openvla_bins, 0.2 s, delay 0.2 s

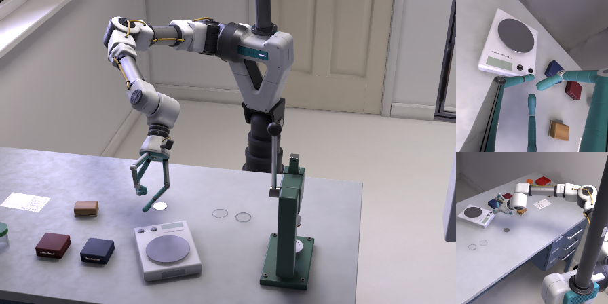R -228 153 1956, -15 95 -29, -99 -16 -2, 9, tips 0 0 200, 14 8 146, -14 8 146. Camera 1187, 0 -87 -50

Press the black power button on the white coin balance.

126 141 125 128 128 128 12 128 128 128 128 128 128 128 128 128
